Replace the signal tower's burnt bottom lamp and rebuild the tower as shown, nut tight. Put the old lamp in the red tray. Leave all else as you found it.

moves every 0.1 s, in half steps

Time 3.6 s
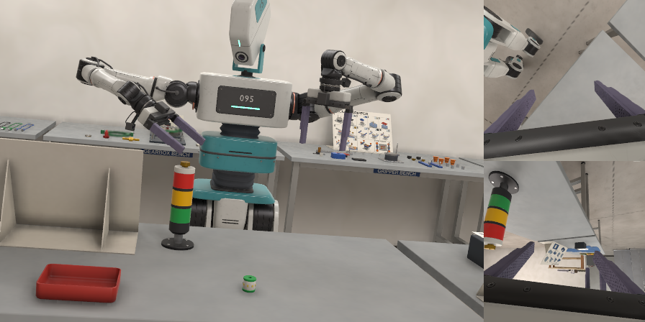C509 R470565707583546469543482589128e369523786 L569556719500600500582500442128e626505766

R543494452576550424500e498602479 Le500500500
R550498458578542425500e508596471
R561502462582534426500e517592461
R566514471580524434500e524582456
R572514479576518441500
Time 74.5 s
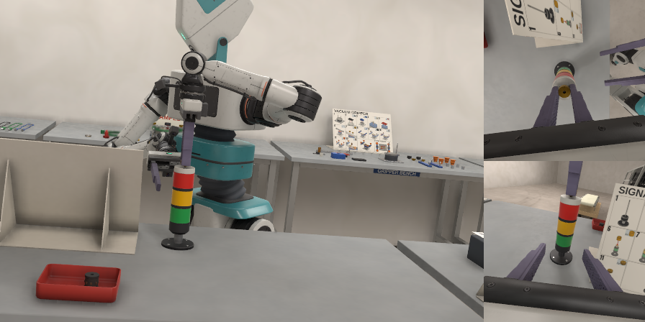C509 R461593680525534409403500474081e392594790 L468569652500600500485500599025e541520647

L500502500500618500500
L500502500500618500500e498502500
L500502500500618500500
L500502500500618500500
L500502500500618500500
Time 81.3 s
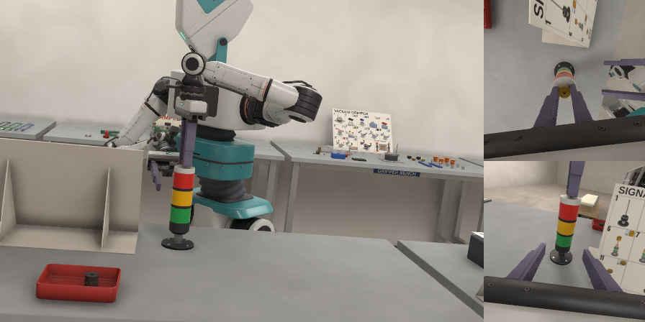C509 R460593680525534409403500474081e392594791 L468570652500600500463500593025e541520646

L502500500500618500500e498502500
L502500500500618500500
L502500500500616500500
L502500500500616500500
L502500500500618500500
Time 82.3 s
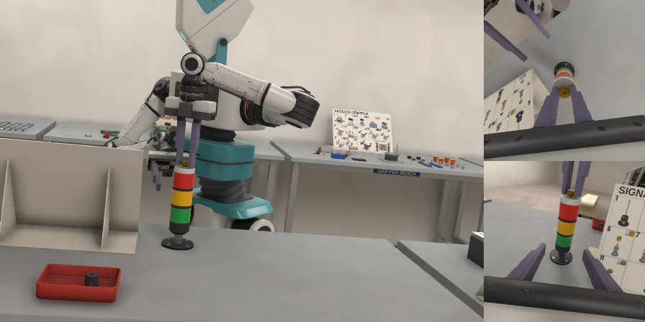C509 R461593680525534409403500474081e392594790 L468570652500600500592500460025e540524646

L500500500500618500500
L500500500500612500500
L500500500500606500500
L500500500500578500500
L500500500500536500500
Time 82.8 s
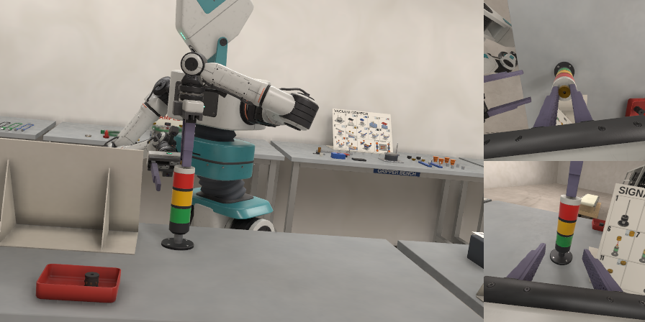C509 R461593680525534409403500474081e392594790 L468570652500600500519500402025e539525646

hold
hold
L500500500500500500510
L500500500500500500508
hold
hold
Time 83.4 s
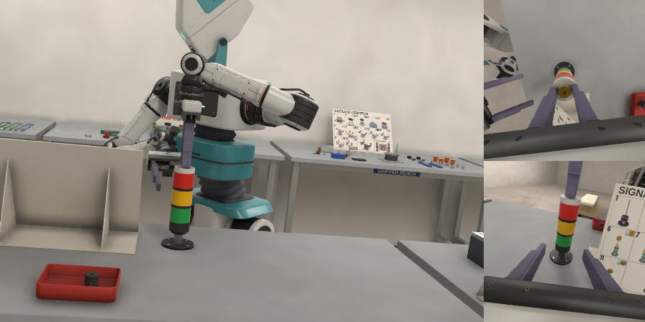C509 R461593680525534409403500474081e392594790 L468570652500600500515500401033e539526646

L500500500500492500500
L500500500500458500500
L500500500500420500500
L500500500500398500500e506492501
L500500500500388500500
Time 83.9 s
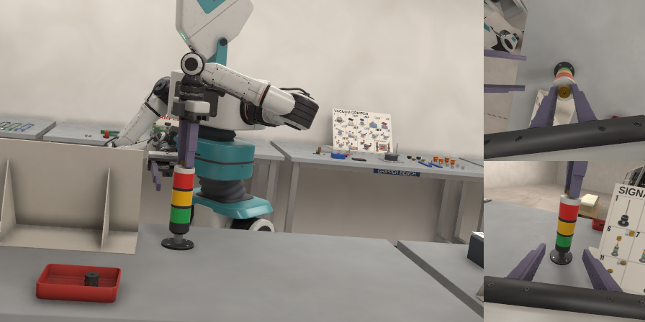C509 R461593680525534409403500474081e392594790 L468570652501600500554500416033e540525646

L500500500500382502500
L500500500500382500500e506492501
L500500500500382500500
L500500500500382500500
L500500500500384500500
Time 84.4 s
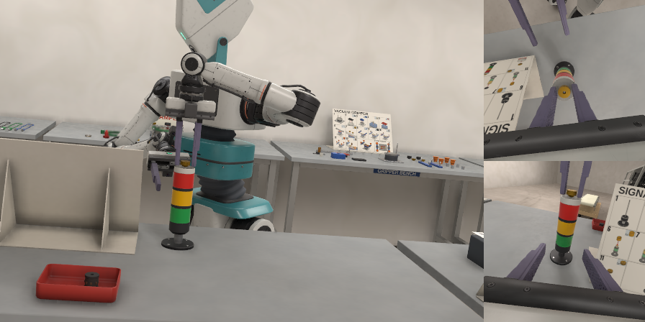C509 R461593680525534409403500474081e392594791 L469570652500600500598500522033e540523646

L500500500500384502500e503488503
L500500500500382502500
L500500500500382500500
L500500500500382500500
R500500500 L500500500500382500500
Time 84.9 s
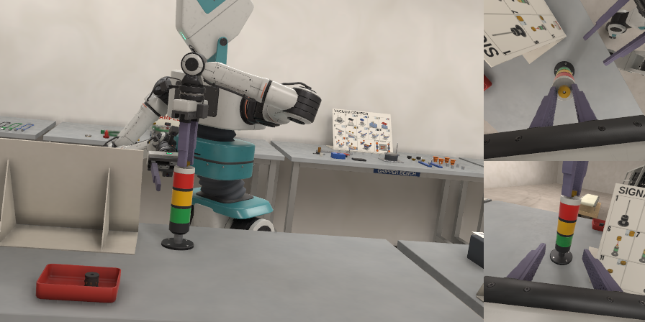C509 R461593680525534409403500474081e392594791 L468570652500600500523500597033e541521646

L500500500500384500500e503488503
L500500500500384500500
L500498500500382502500
L500500500500382500500
L500500500500382500500
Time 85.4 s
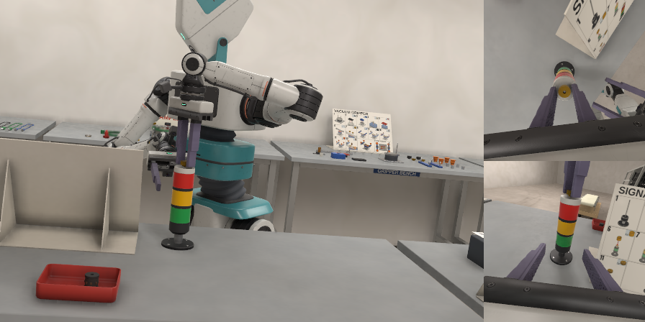C509 R461593680525534409403500474081e392594790 L469570652500600500422500563033e542519647

L500500500500382500500e502488502
L500500500500384500500
L500500500500384500500
L500500500500382500500
L500500500500384500500
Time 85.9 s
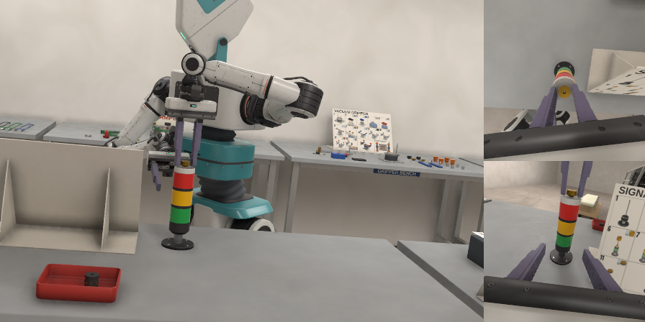C509 R461593680525534409403500474081e392594790 L468570652500600500410500457033e542517647

L500500500500392500500e502490502
L500500500500404500467
L500500500500442500500
hold
L500500500
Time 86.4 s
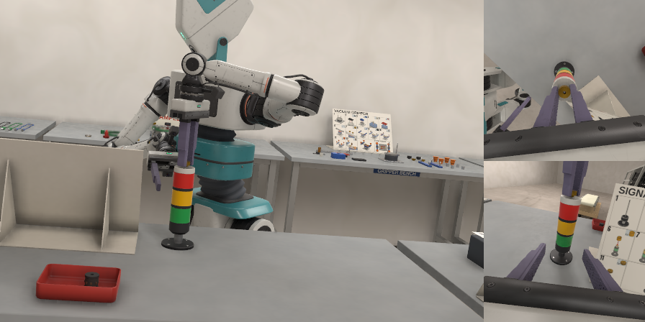C509 R461593680525534409403500474081e392594791 L468570652500600500456500410025e542516648

L500500500500508500500
L500500500500542500500
L500500500500580500500
L500500500500604500500e498502500
L500500500500614500500
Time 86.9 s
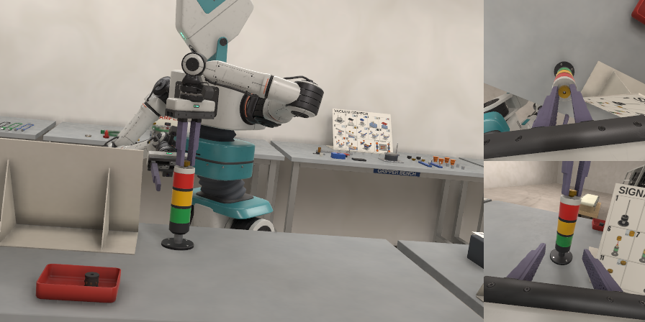C509 R461593680525534409403500474081e392594791 L468570651500600500417500444024e542517647

L500500500500616500500
L500500500500616500500
L500500500500618500500
L502500500500618500500e498502500
L502500500500618500500
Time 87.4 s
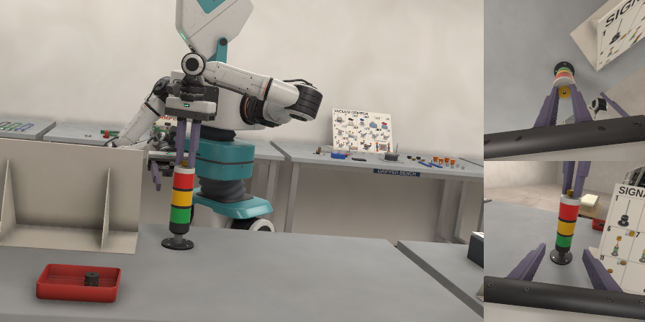C509 R461593680525534409403500474081e392594791 L468570651500600500413500550024e542519647

L502500500500618500500
L502500500500618500500
L502500500500616500500
L502500500500616500500e500502500
L502500500500618500500
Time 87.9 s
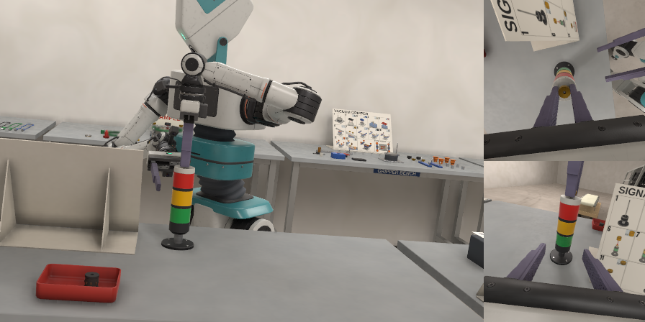C509 R461593680525534409403500474081e392594791 L468570652500600500507500600024e541521646

L502500500500618500500
L502500500500618500500
L502500500500618500500
L502500500500618500500e500502500
L502500500500618500500
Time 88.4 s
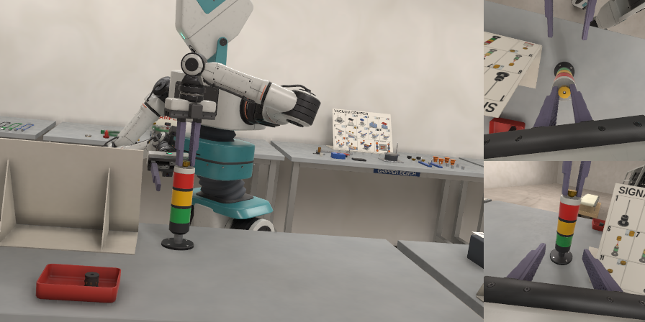C509 R461593680525534409403500474081e392594790 L468570652500600500593500536024e541523646

L500500500500616500500
L500500500500616500500
L500500500500618500500e498500500
L500500500500618500500
L500500500500616500500
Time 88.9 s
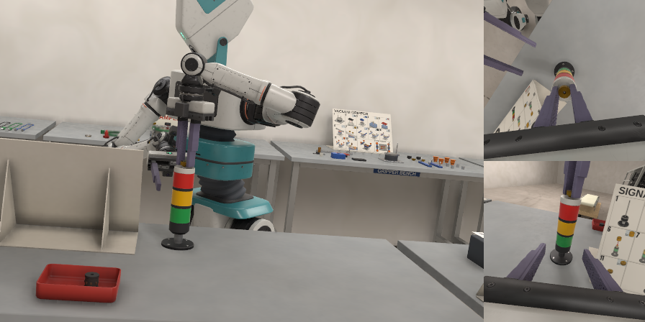C509 R461593680525534409403500474081e392594790 L468570652500600500580500441024e540524646

L500500500500610500500
L500500500500596500500
L500500500500558500500
L500500500500520500500
hold
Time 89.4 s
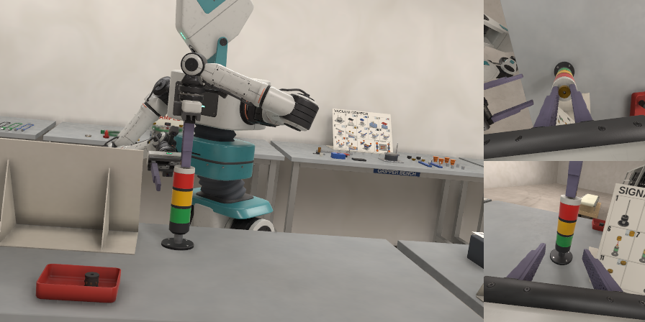C509 R461593680525534409403500474081e392594790 L468570652500600500514500401024e539526646

hold
L500500500500500500510
L500500500500500500509
hold
hold
L500500500500476500500
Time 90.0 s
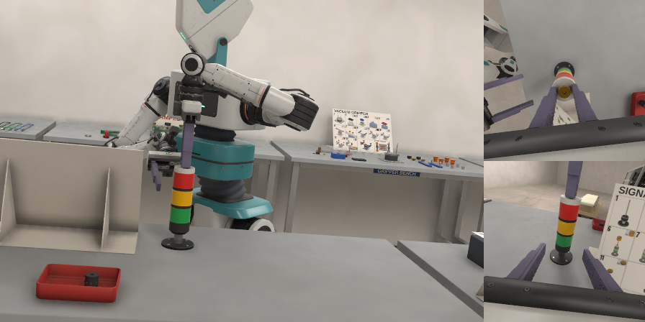C509 R461593680525534409403500474081e392594791 L468570652500600500516500401033e539526646

L500500500500436500500
L500500500500406500500e506492501
L500500500500392500500
L500500500500384500500
L500500500500382500500
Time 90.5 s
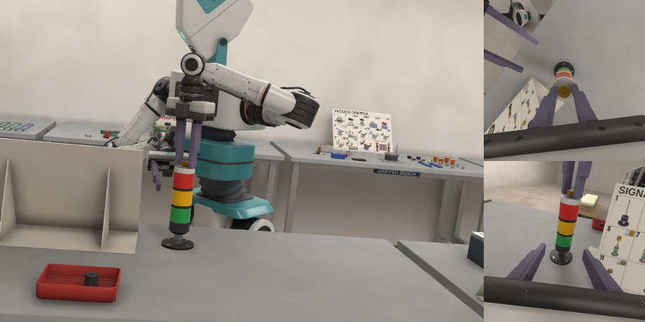C509 R461593680525534409403500474081e392594790 L468570652500600500590500456033e540524646

L500500500500382500500e506492501
L500500500500382500500
L500500500500384502500
L500500500500384502500e508494502
L500500500500382500500
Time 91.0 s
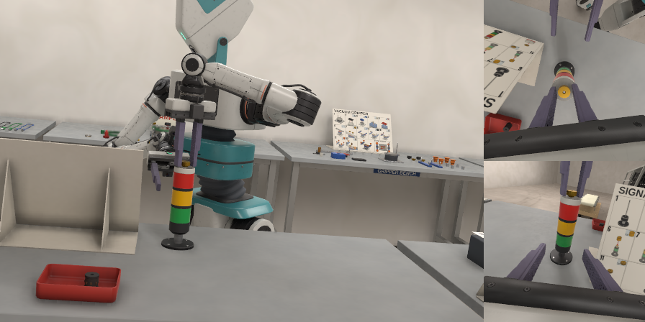C509 R461593680525534409403500474081e392594791 L469570652500600500579500562033e541523646

L500500500500382500500
L500500500500382500500e503488503
L500500500500382500500
L500500500500384500500
L500500500500384500500
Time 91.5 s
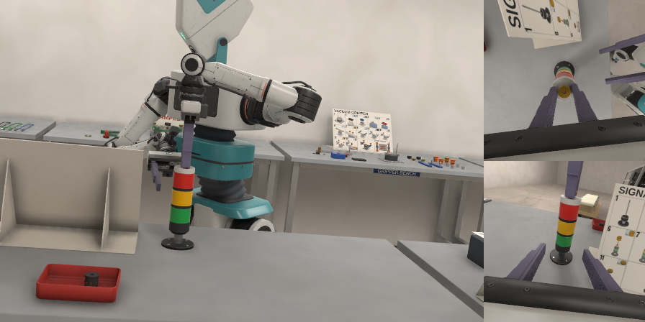C509 R461593680525534409403500474081e392594790 L468570652500600500479500598033e541521646

L500500500500382502500
L500500500500382502500e505488503
L500500500500382500500
L500500500500382500500
L500500500500384500500
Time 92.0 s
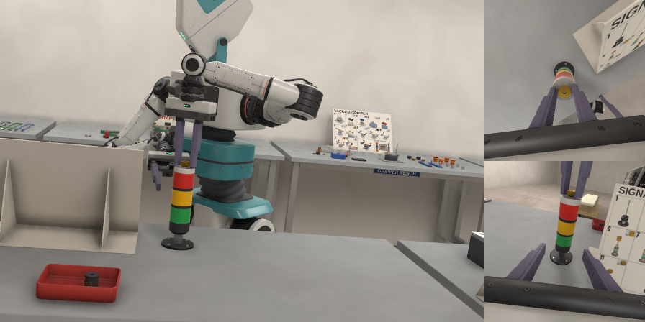C509 R461593680525534409403500474081e392594790 L468570652500600500403500523033e542519647

L500500500500384500500
L500500500500382500500e500490502
L500500500500382500500
L500500500500388500500
L500500500500394500500
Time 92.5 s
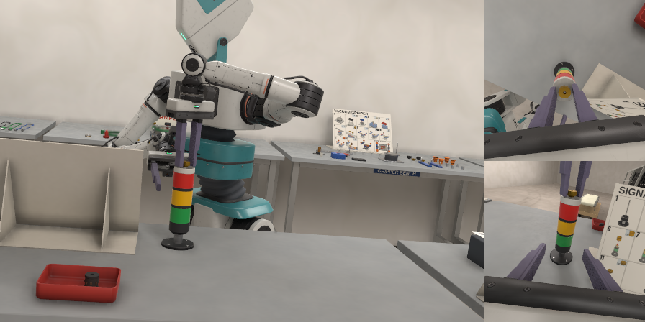C509 R461593680525534409403500474081e392594791 L469570652500600500428500431033e542517647

L500500500500422500467
L500500500500464500500
hold
hold
L500500500502522500500e500494502
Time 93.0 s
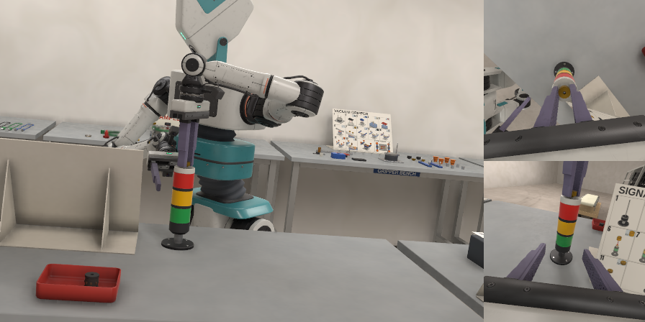C509 R461593680525534409403500474081e392594791 L468570652500600500455500411024e542517647

L500500500502562500500
L500500500500594500500
L500500500500610500500
L500500500500616500500
L500500500500618500500e496502499
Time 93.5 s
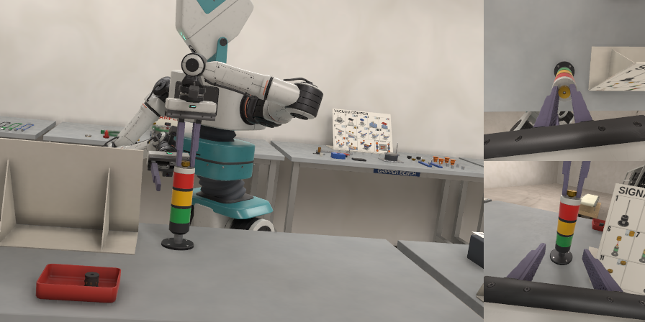C509 R461593680525534409403500474081e392594790 L468570651500600500401500485024e542518647

L500500500500618500500
L502500500500618500500
L502500500500618500500
L502500500500618500500
L502500500500618500500e500502500
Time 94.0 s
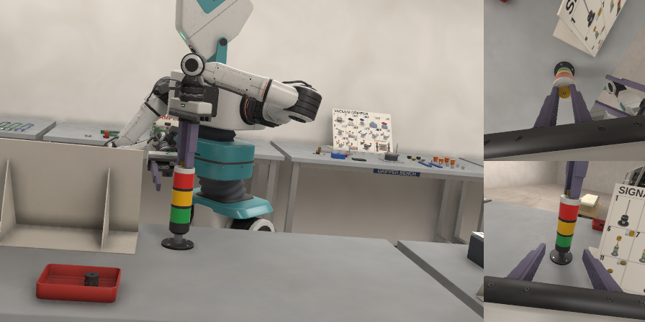C509 R461593680525534409403500474081e392594790 L468570651500600500435500576024e541520647

L502500500500616500500
L502500500500616500500
L502500500500618500500
L502500500500618500500
L502500500500618500500e500500500
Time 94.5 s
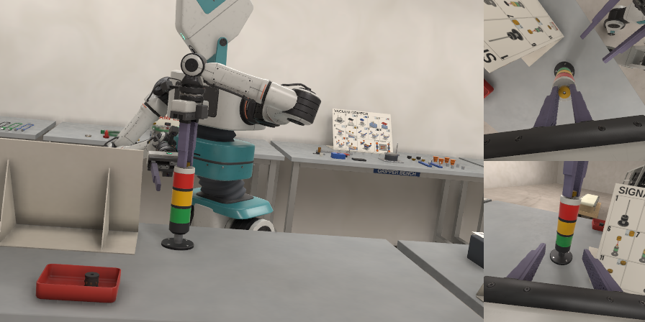C509 R461593680525534409403500474081e392594790 L468570652500600500550500587024e541522646

L502500500500618500500
L502500500500618500500
L502500500500616500500
L502500498500616500500
L500500498500618500500
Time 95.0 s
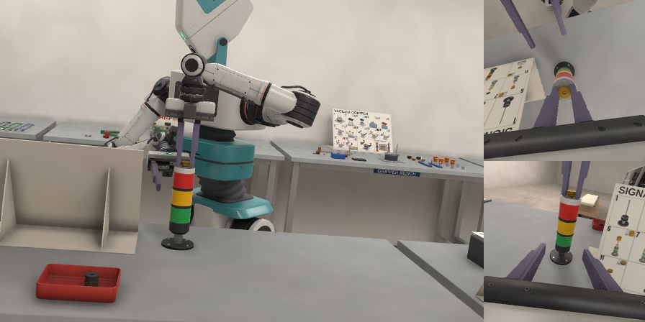C509 R461593680525534409403500474081e392594790 L468570652500600500600500493024e540524646

L500500498500618500500e498502500
L500500500500618500500
L500500500500618500500
L500500500500612500500
L500500500500606500500e498502500
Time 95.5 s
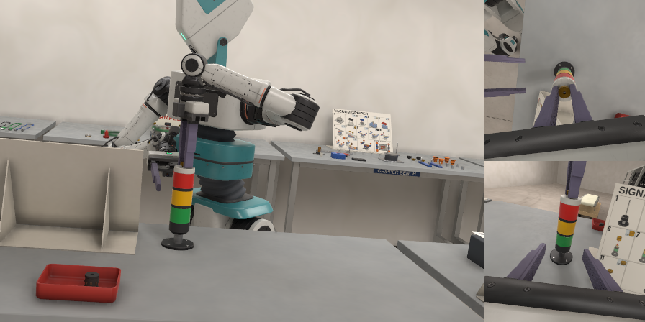C509 R461593680525534409403500474081e392594790 L468570652500600500539500408024e540526646

L500500500500578500500
L500500500500536500500
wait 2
L500500500500500500510
L500500500500500500509
hold
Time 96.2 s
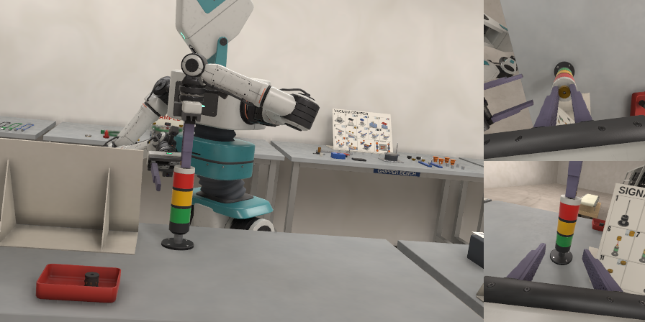C509 R461593680525534409403500474081e392594791 L468570652500600500514500401024e540526646

hold
hold
hold
L500500500500494500500
L500500500500460500500
L500500500500424500500
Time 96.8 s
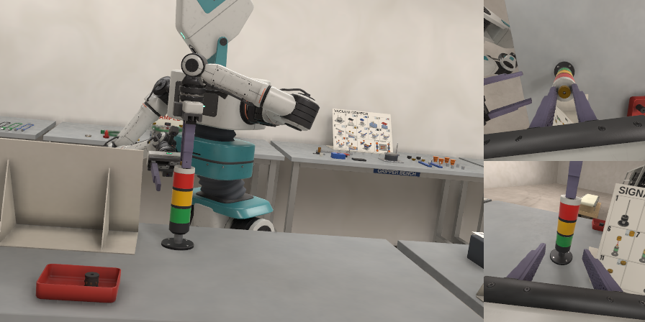C509 R461593680525534409403500474081e392594791 L468570652500600500527500404033e540526646

L500500500500400500500
L500500500500388500500e506492501
L500500500500384500500
L500498500500384500500
L500500500502382500500
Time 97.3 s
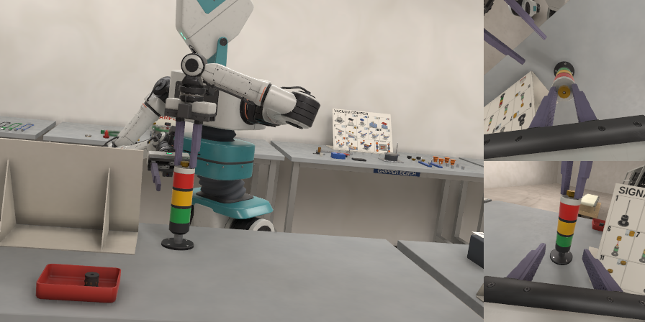C509 R461593680525534409403500474081e392594791 L468570652500600500597500474033e540524646

L500500500500382500500e506490501
L500500500500382500500
L500500500500382500500
L500500500500384500500
L500500500500384500500e503488503
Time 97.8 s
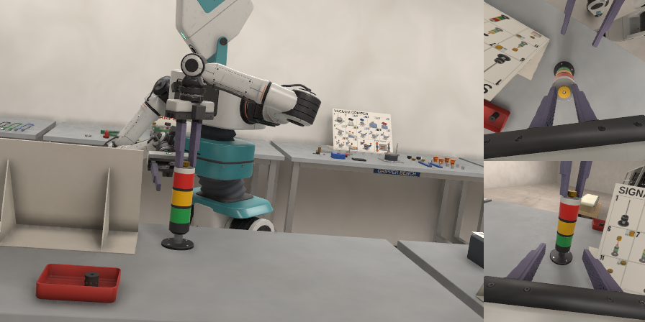C509 R461593680525534409403500474081e393594791 L468570652500600500565500576033e541523646

L500500500500382502500
L500498500500382502500
L500500500500382500500
L500502500500382500500
L500500500500384500500e502488502
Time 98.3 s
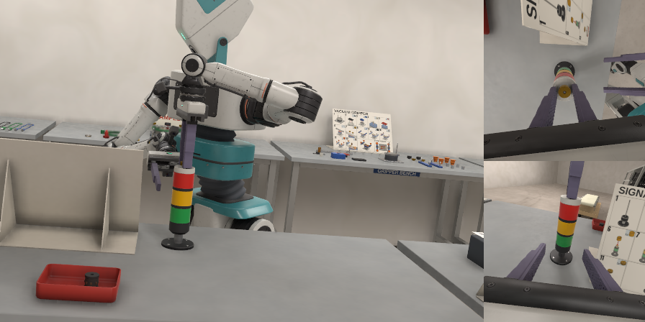C509 R461593680525534409403500474081e392594790 L468571652500600500459500591033e541521646

L500500500500386500500
L500498500500394500500
L500500500500408500467
L500500500500446500500
L500500500500482500500
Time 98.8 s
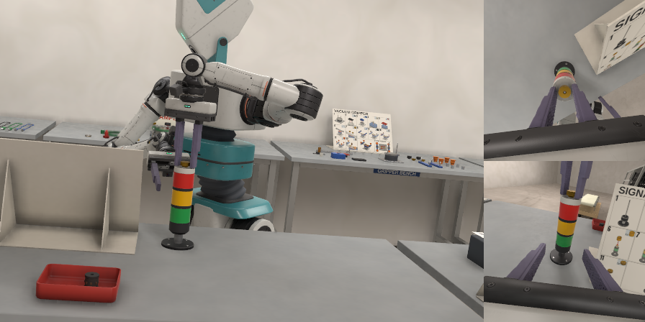C509 R461593680525534409403500474081e392594790 L468570652500600500404500528025e542519647

hold
L500500500500504500500
L500500500500526500500
L500500500500552500500
L500500500500580500500
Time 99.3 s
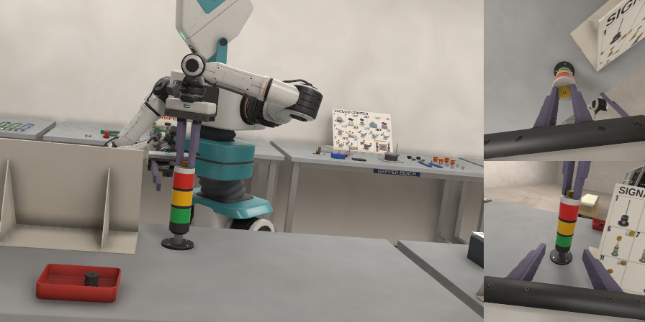C509 R461593680525534409403500474081e392594790 L468570652500600500411500546025e542519647

L500500500500604500500e500500500
L500500500500614500500
L500500500500614500500
L500500500500616500500
L500500500500616500500
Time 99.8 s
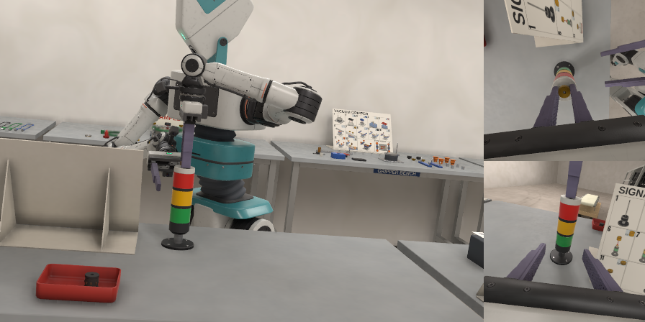C509 R461593680525534409403500474081e392594790 L468570652500600500495500600025e541521646

L500500500500616500500e500500500
L500500500500616500500
L500500500500616500500
L500500500500616500500
L500500500500616500500
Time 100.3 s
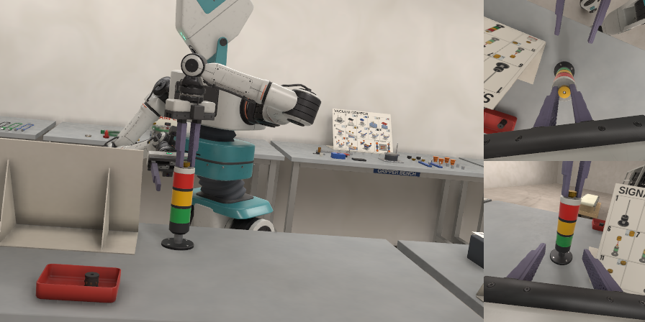C509 R461593680525534409403500474081e392594790 L468571652500600500581500559025e541523646

L500500500500616500500
L500500500500616500500e498502500
L500500500500616500500
L502500500500616500500
L502500500500614500500
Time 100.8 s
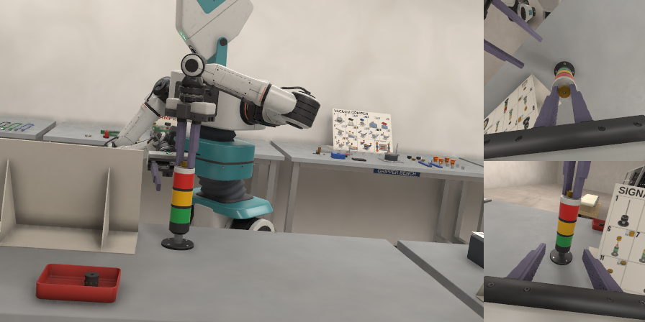C509 R461593680525534409403500474081e392594790 L468571652500600500584500445024e540525646

L502500500500598500500
L502500500500578500500e500500500
L502500500500560500500
L502500500500550500500
L502500500500540500500
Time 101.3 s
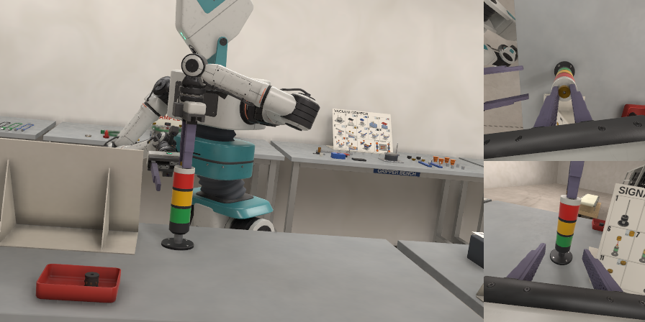C509 R461593680525534409403500474081e392594791 L468571652500600500528500404024e540526646

L500500500500530498500
L500500500500518498500
hold
hold
L500500500500500500526
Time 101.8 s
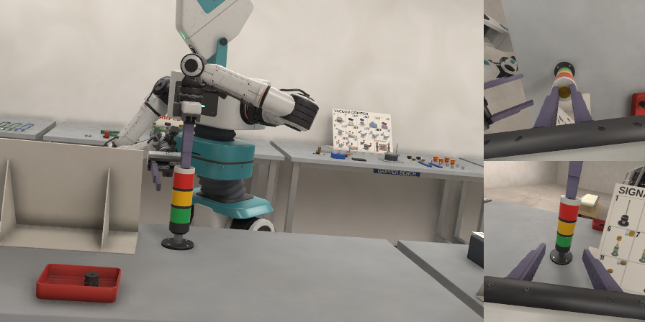C509 R461593680525534409403500474081e392594791 L468571652500600500515500401024e540526645

hold
hold
hold
L500498500
L500482500500494500500
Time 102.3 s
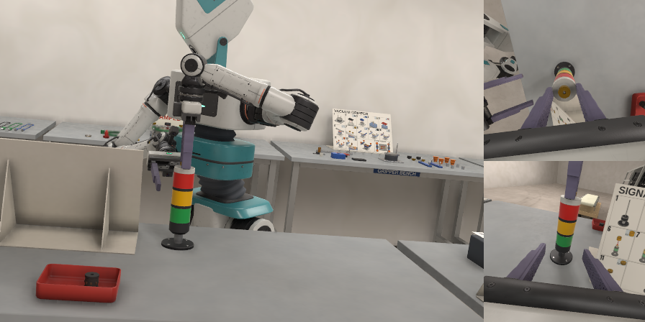C509 R461593680525534409403500474081e392594791 L468570652501600500515500401050e540526645

L502464502500486500500
L510452512500478500500e507462506
L521450525500470500500e516454510
L538460543500468500500
L547476555500472500500
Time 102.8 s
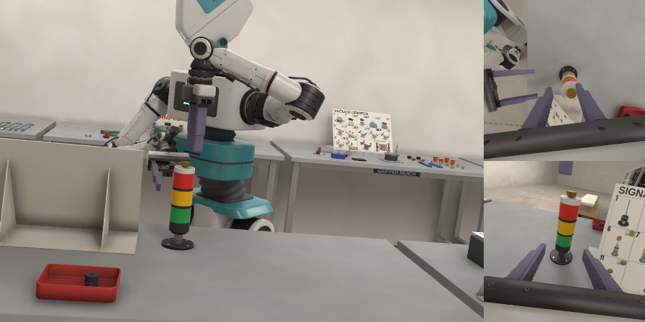C509 R461593680525534409403500474081e392594790 L474559659500600500539500408050e543518647

L541486548500478500500
L529490535500484498500
L515496518
L505500505
L500500500502500500500
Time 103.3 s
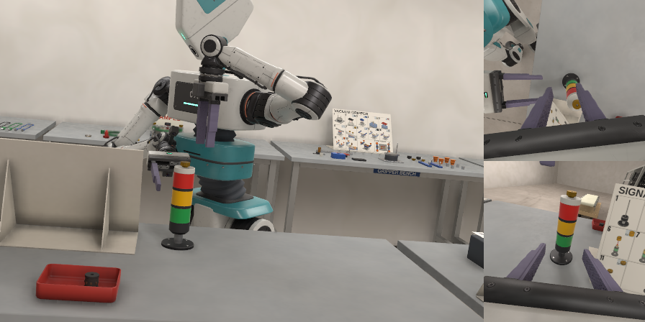C509 R461593680525534409403500474081e392594790 L480557665500600500547499412050e547517648

hold
hold
hold
hold
hold
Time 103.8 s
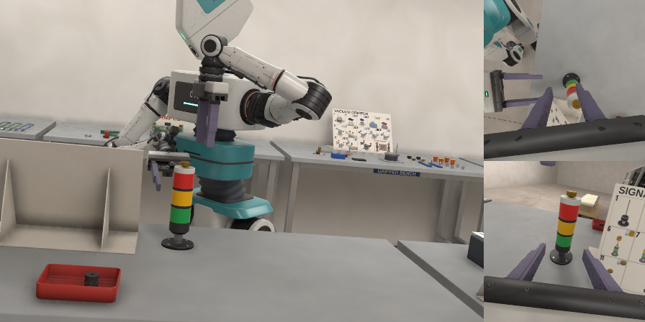C509 R461593680525534409403500474081e392594790 L480557665500600500547500412050e547518648

hold
hold
hold
hold
hold
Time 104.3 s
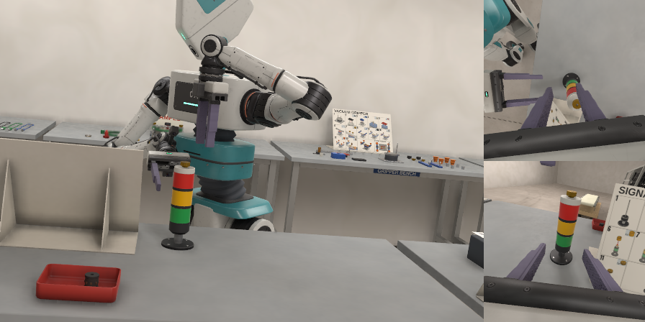C509 R461593680525534409403500474081e392594790 L480557665500600500547500412050e547518648

done
